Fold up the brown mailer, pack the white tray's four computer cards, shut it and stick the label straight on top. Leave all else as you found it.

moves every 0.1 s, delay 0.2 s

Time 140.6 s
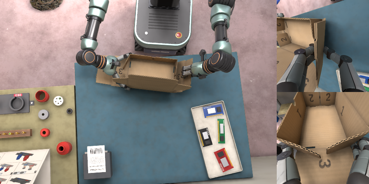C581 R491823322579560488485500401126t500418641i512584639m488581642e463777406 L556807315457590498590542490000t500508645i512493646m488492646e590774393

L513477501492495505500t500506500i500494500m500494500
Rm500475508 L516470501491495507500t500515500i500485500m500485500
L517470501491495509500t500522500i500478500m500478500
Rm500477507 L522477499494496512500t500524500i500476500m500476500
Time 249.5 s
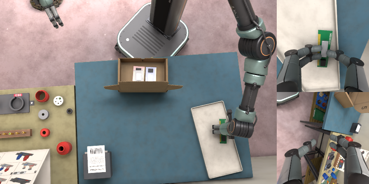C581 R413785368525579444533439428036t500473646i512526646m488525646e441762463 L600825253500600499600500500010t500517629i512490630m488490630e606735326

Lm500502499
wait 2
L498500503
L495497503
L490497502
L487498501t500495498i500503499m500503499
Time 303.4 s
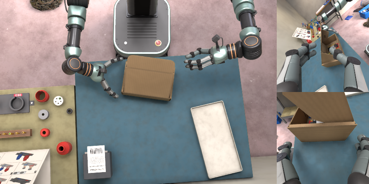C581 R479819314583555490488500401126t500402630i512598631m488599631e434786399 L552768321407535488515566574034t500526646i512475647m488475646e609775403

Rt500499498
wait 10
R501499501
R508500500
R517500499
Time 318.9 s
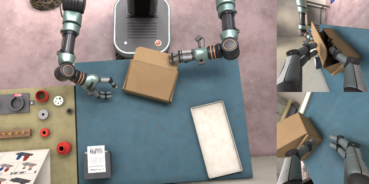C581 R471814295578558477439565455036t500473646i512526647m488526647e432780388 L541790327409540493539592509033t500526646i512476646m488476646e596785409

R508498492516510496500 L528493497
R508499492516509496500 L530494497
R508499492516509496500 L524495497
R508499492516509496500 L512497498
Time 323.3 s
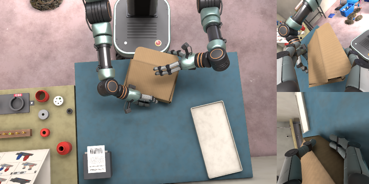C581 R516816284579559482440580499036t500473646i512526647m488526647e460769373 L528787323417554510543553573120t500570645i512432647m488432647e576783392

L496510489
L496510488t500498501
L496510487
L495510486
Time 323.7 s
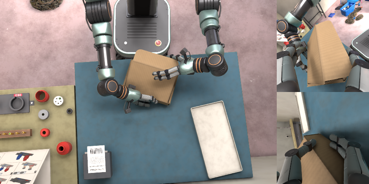C581 R516816284578559482440580499036t500473646i512526647m488526647e460769373 L527791318417554510543552573122t500571645i512432647m488432647e574781389

L495509486t500496502
L495507487
L496505488t500495502
Rm500499500 L497502493
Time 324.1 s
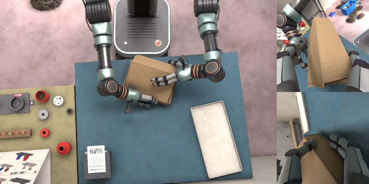C581 R516816284578559482440580499036t500473646i512526647m488526647e460769373 L526795313417554511543552573122t500571645i512432647m488432647e572779385

L498500498
hold
Rt500499499m500499499
L499499501500501500500t500499500i500503500m500503500
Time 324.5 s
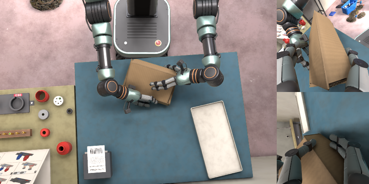C581 R516816284578559482440580499036t500473646i512526647m488526647e460769373 L525796311417554510543552573119t500569646i512432647m488432647e572778383

L498501500503503500500t500501500i500511500m500511500
Rt500499500 L498503500507505499500t500494501i500504501m500504501
L500505499510504499500t500483503i500509502m500509502
Ri500499500 L502506499511502499500t500471503i500515503m500515503
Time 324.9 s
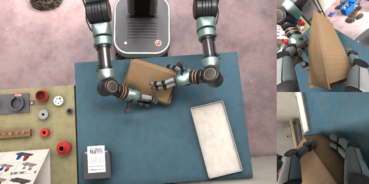C581 R516816284578559482440580499036t500473645i512526647m488526646e460769373 L525797311417554516546549574112t500569646i512439647m488439647e571776381

Rt500503500i500497499m500498500 L504506499511500498500t500472502i500518503m500518503
Rt500506499i500494498m500495499 L505505499510500497500t500477499i500517500m500517500
Rt500507499m500494499 L505505497509499498500t500484497i500513498m500516498
Rt500504499i500498499m500495499 L506507496510498498500i500511498m500521498
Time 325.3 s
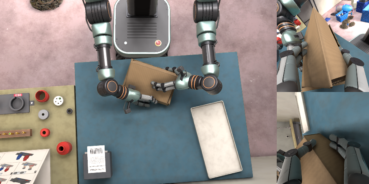C581 R516816284579559482440580499032t500475645i512523646m488525646e460769373 L526799310419552525548537580074t500542649i512454650m488448650e571771375

Rt500501500i500501501m500499500 L507508495511496497500t500491497i500510498m500518498
Rt500498500i500502501 L509509495511495495500t500500499i500504499m500511499
Rt500497501i500503501m500502501 L508510496511494494500t500506500i500498500m500506500
L507510497510495494500t500509500i500493499m500503500
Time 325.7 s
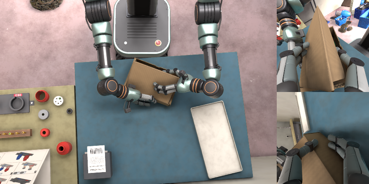C581 R516816285579559482440580499027t500478644i512522646m488522646e460769373 L528800308418550527545529584068t500539646i512458648m488449647e572767371

Rt500498501 L506508497509495495500t500508500i500490499m500502500
Ri500502500m500502500 L506507498509496495500t500506499i500493499m500502500
Rt500497500i500503500m500503500 L505506499508496496500t500504500i500495500m500503501
Rt500496500m500502500 L505506500508496496500t500503500i500497500m500503501
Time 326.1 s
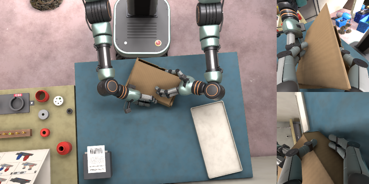C581 R516816285579559482440580499031t500476645i512524646m488524646e460769373 L530802306418550527541520589087t500551646i512450647m488443646e572765370

Lt500502500i500497500
Rt500496501 L503505501m500505501
Lt500501500i500498500m500505501
hold
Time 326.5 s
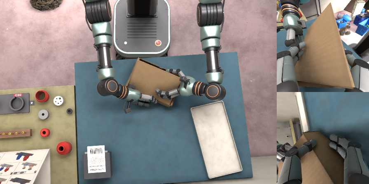C581 R516816285578559482440580499035t500473645i512526646m488525646e460769373 L530802306418550527539515591095t500556646i512446647m488440646e573764369

L502504502503499498500t500501500
L502501504497501500500i500499500
L502497507491504502500
L501493508488506503500
L500489509486506504500
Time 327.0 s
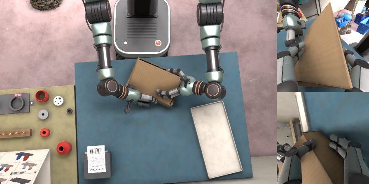C581 R516816284579559482440580499036t500472646i512526646m488525646e460769373 L531802306418551525541522589096t500557646i512446647m488440646e573767371

L500487512485506505500i500499499m500502500
L501486514485506506500t500501500i500498499m500499500
L502486515485506506500
L503486515485506506500
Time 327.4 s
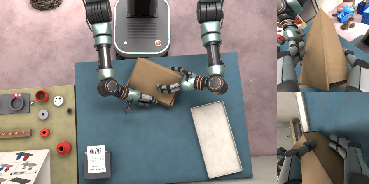C581 R516816284579559482440580499036t500472646i512526646m488525646e460769374 L531798310417551521546542578096t500558645i512445647m488445647e575773378

L505484518485504505500i500499500
Rt500499500 L506481520487503505500
L507479520490501505500
L508476519493500504500
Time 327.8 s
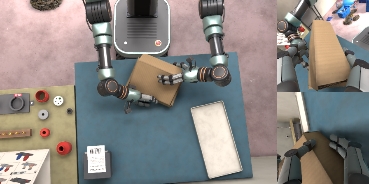C581 R516816285579559482440580499037t500472646i512526646m488525646e460769374 L533790318414549515546562563098t500558645i512443646m488444647e579779386

Rt500501500 L508475516496499503500
L506476513498498503500
L503484508
Rt500501500
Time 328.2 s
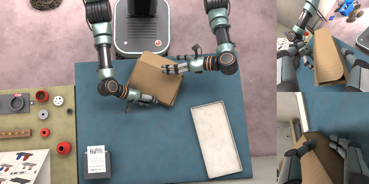C581 R516816285579559482440580499036t500472646i512526646m488525646e460769373 L536781324412546511542568560098t500558645i512443646m488444647e585781392

L499498501
hold
L499499501t500495500i500505500m500503500
L499499498502500499500t500487500i500512500m500511500
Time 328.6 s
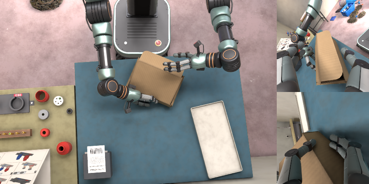C581 R516816284579559482440580499036t500473646i512526646m488525646e460769373 L536780324412545511542568561098t500558645i512443646m488444647e586781392

L498498495503500499500i500512500
L497498493504500499500i500512500m500511500
L497498493504499499500t500496500i500505500m500504500
L497500493505499499500t500497500i500504500m500504500
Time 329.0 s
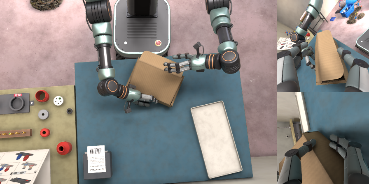C581 R516816285579559482440580499036t500473646i512526646m488525646e460769373 L536780322412546513543565563074t500546645i512455646m488454647e585780390

L497502493504500499500t500503500i500501500m500501500
L497504494504500499500t500498500i500507499m500507499
L498505494504499499500t500497500i500502500m500503500
L498509495t500491500i500506500m500506500
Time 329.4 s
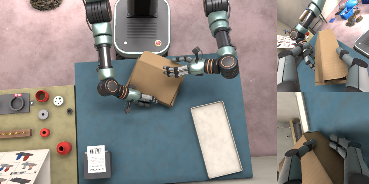C581 R516816285579559482440580499036t500473646i512526646m488525646e460769374 L535781319412546515543560567070t500546646i512460646m488458647e582778386

L498514497t500480498i500512499m500513499
L498518497t500499500i500498500m500499500
L497519496t500505500
L495516492t500511501i500492501
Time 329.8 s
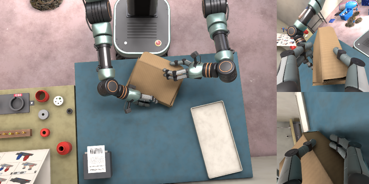C581 R516816285579559482440580499036t500473646i512526646m488525646e460769374 L534786316412546516543558569048t500532645i512468646m488467646e581778385

L494512489500500500500t500507500
L495510489502499499500
L496510492503498499500
L498511496504497499500t500498500
